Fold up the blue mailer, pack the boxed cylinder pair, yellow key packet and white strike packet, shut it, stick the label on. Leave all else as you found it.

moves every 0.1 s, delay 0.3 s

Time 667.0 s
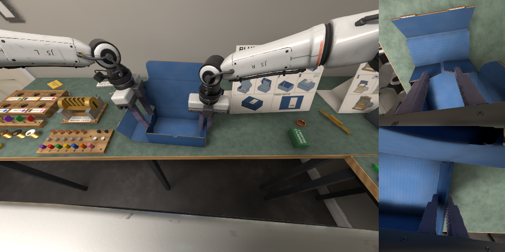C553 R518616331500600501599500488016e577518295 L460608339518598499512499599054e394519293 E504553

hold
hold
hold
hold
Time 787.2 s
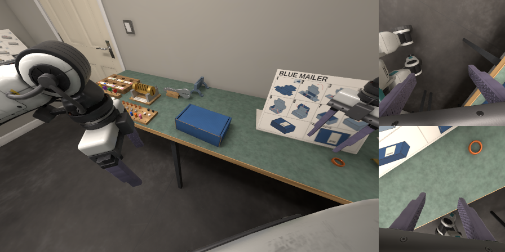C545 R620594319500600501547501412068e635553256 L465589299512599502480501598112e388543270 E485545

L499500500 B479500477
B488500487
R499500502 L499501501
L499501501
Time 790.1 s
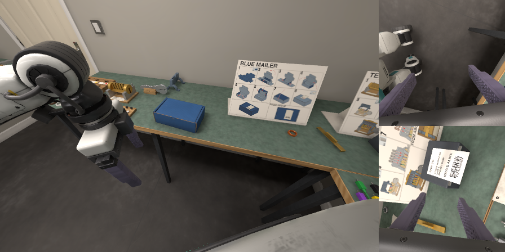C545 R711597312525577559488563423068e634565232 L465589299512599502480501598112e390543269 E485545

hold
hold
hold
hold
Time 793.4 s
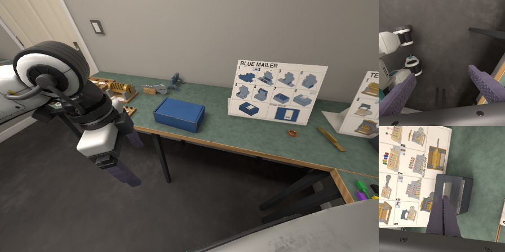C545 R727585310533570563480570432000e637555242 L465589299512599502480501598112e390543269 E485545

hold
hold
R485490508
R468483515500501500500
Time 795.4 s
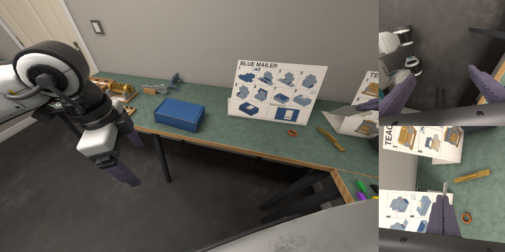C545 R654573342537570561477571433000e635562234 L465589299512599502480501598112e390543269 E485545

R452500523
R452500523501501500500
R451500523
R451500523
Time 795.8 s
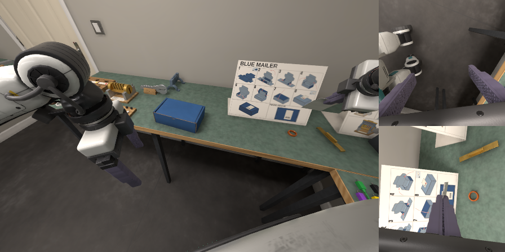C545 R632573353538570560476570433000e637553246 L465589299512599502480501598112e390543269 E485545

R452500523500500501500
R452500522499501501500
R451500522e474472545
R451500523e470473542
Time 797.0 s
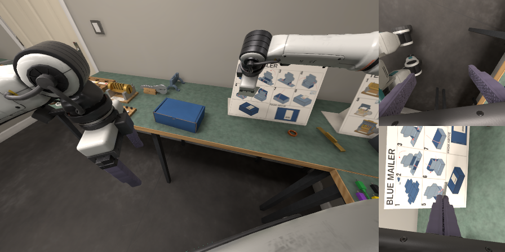C545 R567573380540570559474570434000e607521300 L465589299512599502480501598112e390543269 E485545

R447500505
R446500505501500501500
R446500506
R447500506
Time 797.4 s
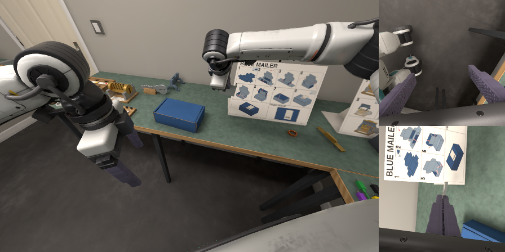C545 R543573383540570559474570434000e587519311 L465589299512599502480501598112e390543269 E485545

R447499505
R447500505
R447503506
R451509506
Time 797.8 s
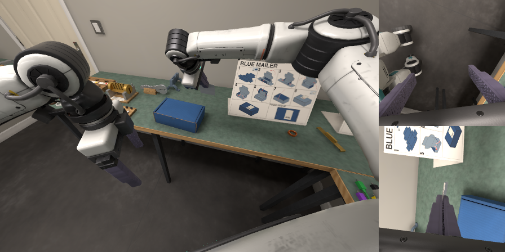C545 R520573386540570559473570434000e564519316 L465589299512599502480501598112e390543269 E485545

R466525504
R482538503
R494528502
hold
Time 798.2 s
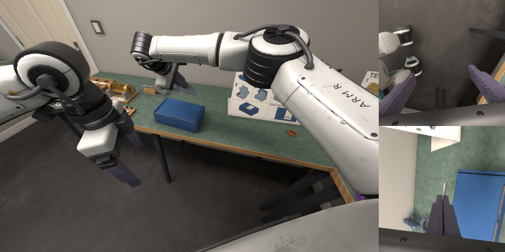C545 R498577388540571559473570434000e540524314 L465589299512599502480501598112e390543269 E485545

hold
hold
R500500498 L481500495
R500500495 L462500490
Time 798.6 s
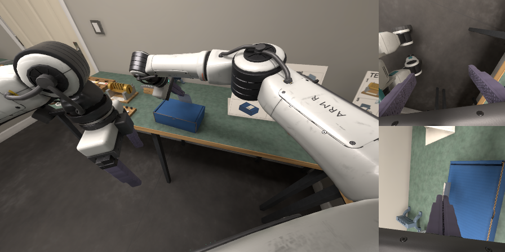C545 R495586389540570559473571435000e534530314 L465589299512599502480501598112e390543269 E485545

R499505496 L455500488
R499512498 L457500488
R498516494 L457500489
R496514487 L459500489
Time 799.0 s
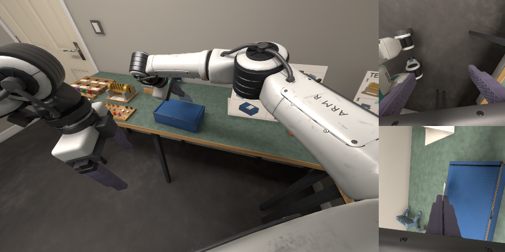C545 R495586387539570560473571435000e535530314 L454589296512599502480500598112e384544262 E485545

R495514485 L475500492
R495517488 L492500497
R496520491
R497520493
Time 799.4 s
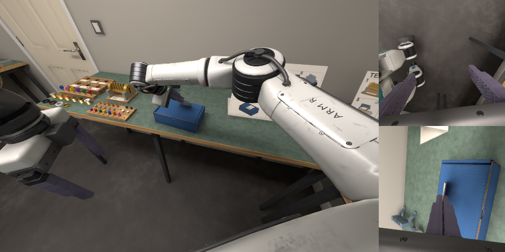C545 R494592384539570560473571435000e535532314 L436589292513599502480500598112e373545246 E485545

R498518495
R499516498500500500518
R500509500
R501503500
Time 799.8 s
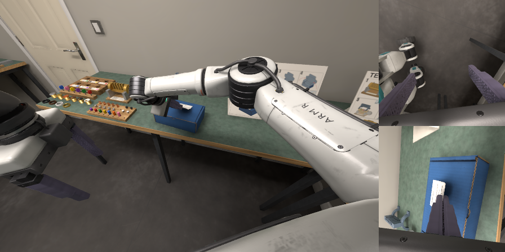C545 R492601380539570560473571435000e534536314 L435589291512599502480501598112e373545244 E485545

hold
hold
hold
R499499499
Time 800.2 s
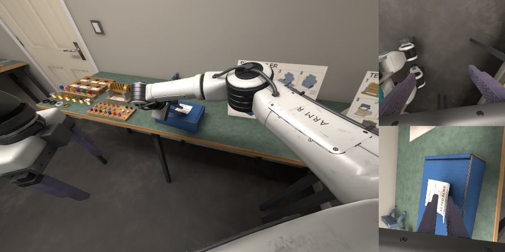C545 R492604380539570560473571435016e533538314 L435589291512599502480501598112e373545244 E485545

R497496492
R494492484
R493490481
R493491483
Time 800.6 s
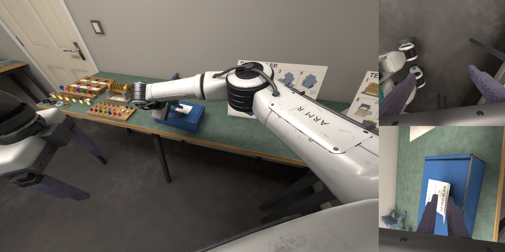C545 R492604379539570560473571435018e534538314 L435589291512599502480501598112e373545244 E485545

R495495490
hold
R500500500
hold
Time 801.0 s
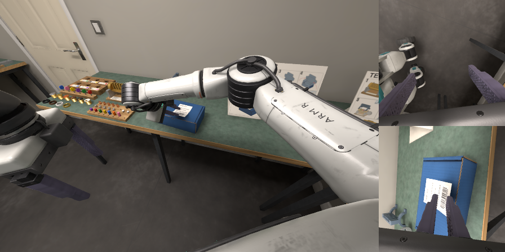C545 R488600372539570560473571435018e533535314 L435589291512599502480501598112e373545244 E485545

R501502502500499501500
R504509511502495505500
R508516519503491508500
R506516514502493507500
R502510504
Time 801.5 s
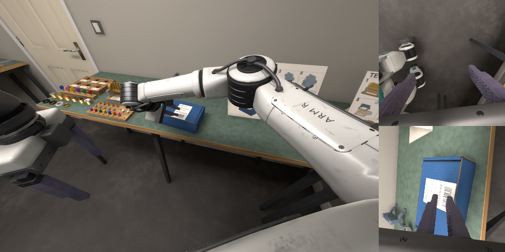C545 R488600372539570560473571434018e533535314 L435589291512599502480501598112e373545244 E485545

R499506499
R500505500
R500505500
R500503501
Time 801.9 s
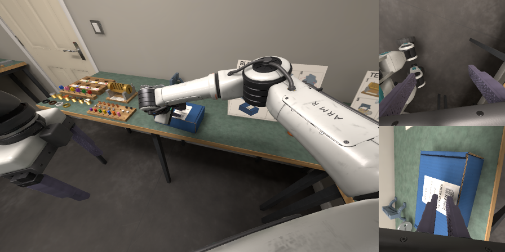C545 R491606377527571565473570434018e543537317 L435589291512599502480501598112e372545244 E485545

R501496503
R503490508
R509492521
R512500529
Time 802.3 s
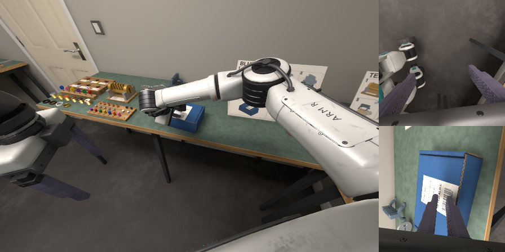C545 R491607377527571565473571435017e542537317 L435589291512599502480501598112e373545244 E485545

R509508521
R503510507
R500506500
R500503500
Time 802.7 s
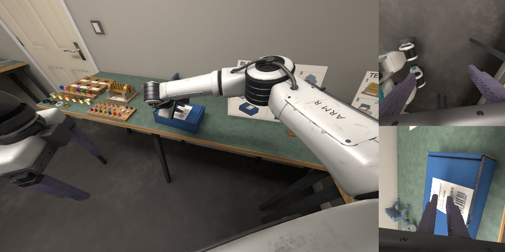C545 R494604385527571565473570434018e544537317 L435589291512599502480501598112e373545244 E485545

R500497502
R502491507
R508493519
R512501527
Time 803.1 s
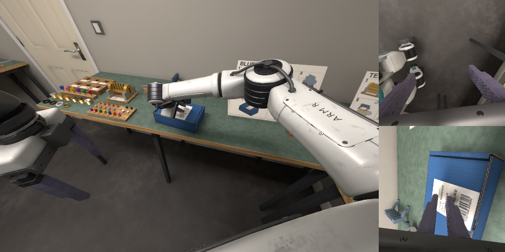C545 R495606387527571565473571435018e544538318 L435589291512599502480501598112e373545244 E485545

R508508520
R502509507
R499505500
R499503500
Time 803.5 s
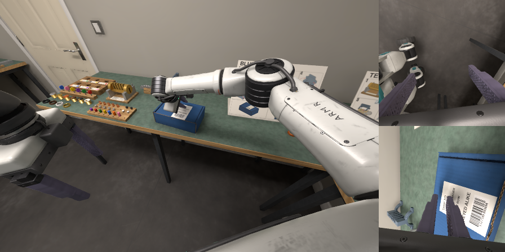C545 R498604394527571565473570434018e545538318 L435589291512599502480501598112e373545244 E485545

R500498502
R501492504
R501492504
hold
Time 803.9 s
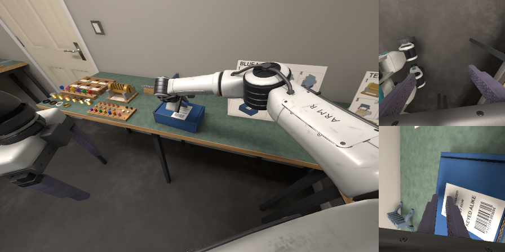C545 R499606396527571565473571435017e544539318 L435589291512599502480501598112e373545244 E485545

R500499500
hold
R500500500
hold
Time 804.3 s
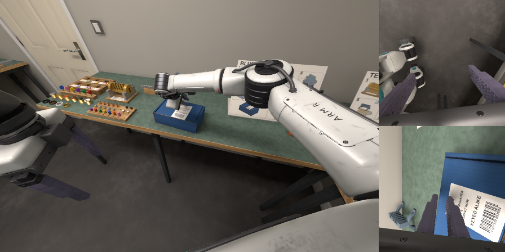C545 R499603397527571565473570434018e545538317 L435589291512599502480501598112e373545244 E485545

R500491497499500500500
R501473492496500501500
R508465486494500502540
R520470479493500503540
R529479475493500503540e540478501
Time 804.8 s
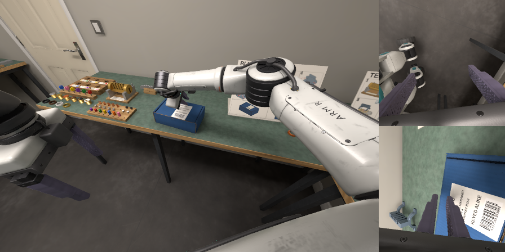C545 R499600396527572564473569433018e545537317 L435589291512599502480501598112e373545244 E485545

R533485474493500502540
R535487473493500502540
R535488473493501502540
R535488473493501502540
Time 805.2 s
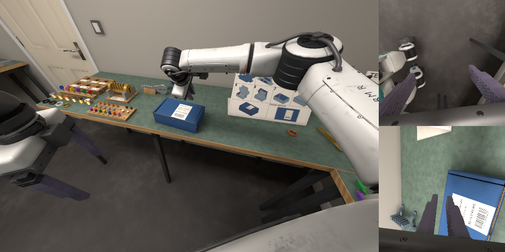C545 R508588387523579557470562427028e558527318 L435589291512599502480501598112e372545244 E485545

R535488473493501502540
R527491479494500502540
R513496490497500501521
hold
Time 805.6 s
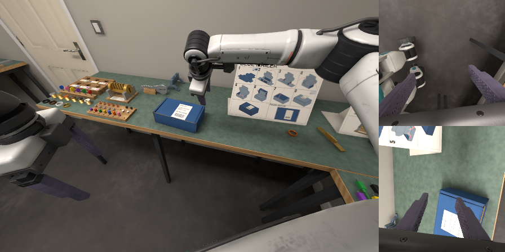C545 R523582375520584550468554422068e577522315 L435589291512599502480501598112e373545244 E485545

R500500500499501499500
R500500500
hold
hold
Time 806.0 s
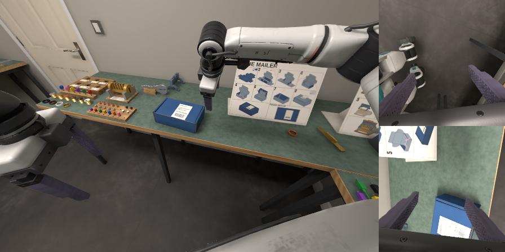C545 R528580371519587547467550420098e586521312 L435589291512599502480501598112e373545244 E485545

hold
hold
hold
hold
